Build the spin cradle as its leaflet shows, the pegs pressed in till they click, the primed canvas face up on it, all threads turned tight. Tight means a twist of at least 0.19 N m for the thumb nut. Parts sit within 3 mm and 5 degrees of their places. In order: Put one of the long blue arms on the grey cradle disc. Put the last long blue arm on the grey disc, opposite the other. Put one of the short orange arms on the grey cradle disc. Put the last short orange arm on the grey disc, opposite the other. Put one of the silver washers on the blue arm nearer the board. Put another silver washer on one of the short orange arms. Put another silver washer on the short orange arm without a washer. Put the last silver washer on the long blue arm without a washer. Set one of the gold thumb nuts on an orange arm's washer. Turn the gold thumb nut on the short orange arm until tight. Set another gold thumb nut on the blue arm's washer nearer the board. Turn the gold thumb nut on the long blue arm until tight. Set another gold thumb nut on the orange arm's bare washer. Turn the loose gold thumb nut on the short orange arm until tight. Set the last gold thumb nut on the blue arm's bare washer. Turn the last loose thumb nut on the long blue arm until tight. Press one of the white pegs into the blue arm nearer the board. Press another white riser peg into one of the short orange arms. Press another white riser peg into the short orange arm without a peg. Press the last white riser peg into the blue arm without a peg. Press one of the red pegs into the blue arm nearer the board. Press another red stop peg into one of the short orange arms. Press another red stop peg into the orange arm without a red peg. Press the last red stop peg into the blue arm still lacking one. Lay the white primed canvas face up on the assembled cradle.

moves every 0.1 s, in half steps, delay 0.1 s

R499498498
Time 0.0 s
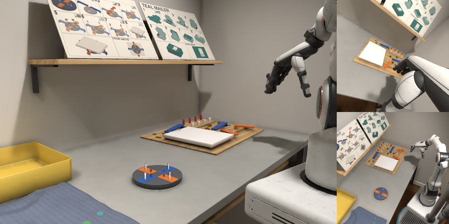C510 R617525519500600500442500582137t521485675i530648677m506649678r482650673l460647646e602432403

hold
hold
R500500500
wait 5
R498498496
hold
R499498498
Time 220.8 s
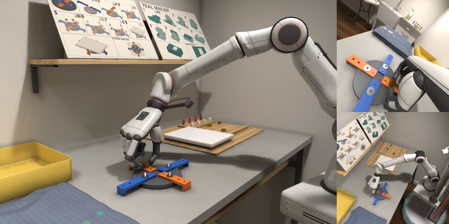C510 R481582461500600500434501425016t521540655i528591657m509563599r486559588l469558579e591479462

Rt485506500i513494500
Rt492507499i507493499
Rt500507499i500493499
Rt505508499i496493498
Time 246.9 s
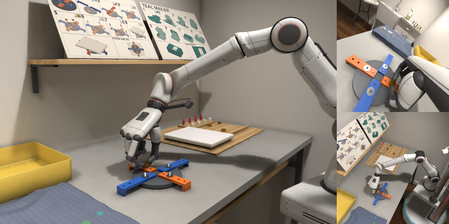C510 R481582461500600499433500426006t523546654i527584656m509562591r486558581l469559574e591479462

R504502500503522501500i500488494m500502498r500502498l500501498
R504502500503524501500t503512496i501489495
R503502501500526500500t503513495i502488494r500502499
R504502503500526500500t505516494i503486493r499502500l500500501
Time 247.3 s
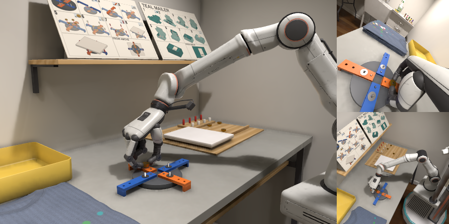C510 R481582461500600500421500439008t523545654i525584656m509564588r486560579l469560571e594476460

R503502501501524502500t505518493i503484492
R504502500501524502500t505521491i504481490m500500501
R504502500500524500500t505523490i504479489
R504502500502524499500t506525488i504477487
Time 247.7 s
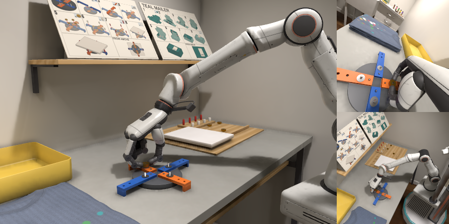C510 R481582462500600499411499455007t523546654i528584656m509564589r485562579l468560572e598474458

R504500500502524499500
R503500501501524502500i505477487
R503500501501524502500
R504500500502524499500
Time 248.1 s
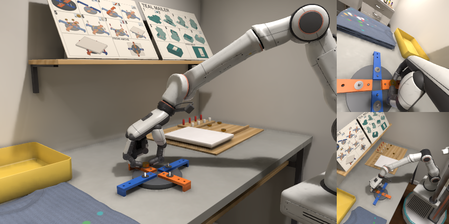C510 R481582462500600499404499472007t523546653i526584655m509564589r485562579l468560572e601472456

R503500501502524499500
R503500501502524499500
R504502500502524499500
R504502500501526502500
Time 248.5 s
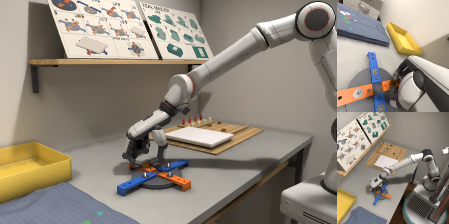C510 R481582462500600500401500490007t522546653i526584655m509564589r485562579l468560572e604470454

R504500500501526502500
R504500500502524499500
R505502502502524499500
R505500502502524499500t509525488i505478488
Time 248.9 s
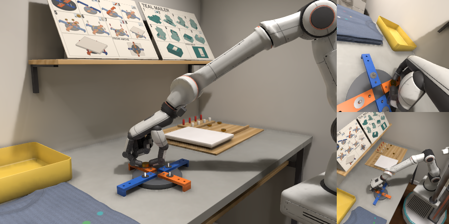C510 R482582462500600500401500511007t521546653i526584655m509564589r485562579l468560572e606469452

R504500500502518499500
R504502503500512500500
R504500503500510500500
R504500500502510499500
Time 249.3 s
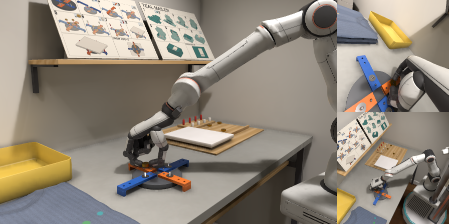C510 R482582462499600500402499521007t521546653i525584655m509564589r485562579l468560572e606469451

R504502500502510499500
R503500501500508500500
hold
hold
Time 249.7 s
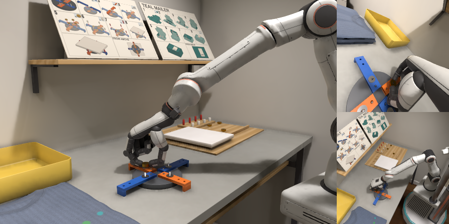C510 R482582462499600500403499525007t522546653i525584655m509564589r485562579l468560572e606469450

R503500501501512497500
R504500500501522497500
R504500500500524500500
R504500500500522500500
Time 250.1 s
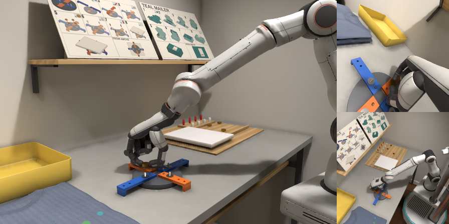C510 R482582462500600499407500537007t522546653i525584655m509564589r485562579l468560572e606469449

R504500500502524499500
R503500501502524499500
R504500500502524499500
R504500500502522499500t509525488
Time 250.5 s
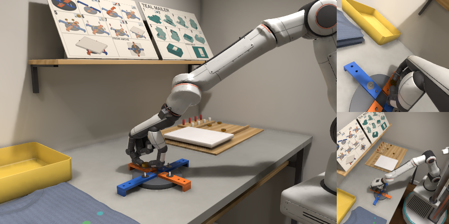C510 R482582462500600500415500552007t521546653i525584655m509564589r485562579l468560572e605469447

R503500501500514500500
Ri504479489
R503498501500498500500
Rt511525488i504478488
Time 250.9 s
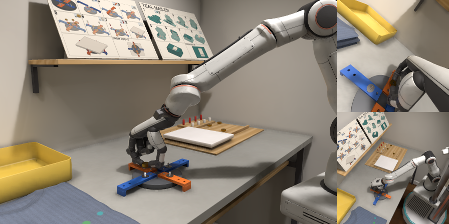C510 R482582462499600500417500556007t521546653i529584656m509564589r485562579l468560572e604470447

Ri500477487
hold
Ri504479489
R502498499500494500500
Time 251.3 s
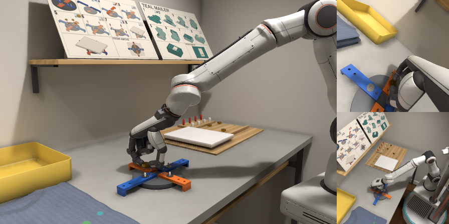C510 R482582462499600500416500555007t522546653i527584656m509564589r485562579l468560572e605469447

R500498500500478500500i503478488
R496498497500476500500t504513495i498488494
R498498496500488500500t497500500i497499500
Rt498499500i499501500
